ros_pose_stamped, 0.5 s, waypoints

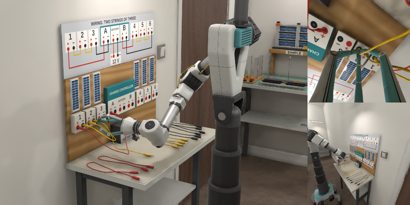R 621 40 966, 100 0 -4, 0 100 0, 2, tips 0 -7 199, 7 6 200, -6 3 199. Base. Camera -625 1631 1631, 49 -83 -27, -86 -51 0
pose: {position: {x: 0.6208, y: 0.0396, z: 0.9664}, orientation: {x: -0.001, y: 0.721, z: -0.001, w: 0.693}}
gripper: {position: 0.0023}
thumb: {thumb_x: 0.0000, thumb_y: -0.0067, thumb_z: 0.1994}
index: {index_x: 0.0073, index_y: 0.0061, index_z: 0.1997}
middle: {middle_x: -0.0057, middle_y: 0.0031, middle_z: 0.1986}
base: {forward: 0.0000, left: 0.0000, turn_left: 0.000}

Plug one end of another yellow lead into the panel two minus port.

pose: {position: {x: 0.6108, y: 0.0407, z: 0.9664}, orientation: {x: 0.000, y: 0.723, z: -0.003, w: 0.690}}
gripper: {position: 0.0054}
thumb: {thumb_x: 0.0000, thumb_y: -0.0084, thumb_z: 0.1995}
index: {index_x: 0.0085, index_y: 0.0066, index_z: 0.1999}
middle: {middle_x: -0.0064, middle_y: 0.0041, middle_z: 0.1989}
base: {forward: 0.0001, left: 0.0001, turn_left: 0.000}
